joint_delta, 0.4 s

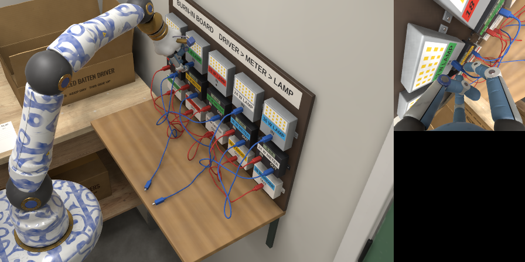R joints 13 15 41 84 -28 56 -145, 605 147 280, 55 1 -84, -84 2 -55, 29, tips 0 28 103, 17 10 147, -17 10 147. Torso joints 527. Base. Camera 25 -831 1053, 40 61 -68, 85 -53 2

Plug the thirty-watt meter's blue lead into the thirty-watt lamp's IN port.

R526444466533600537715500t500500499i500500499m500500500
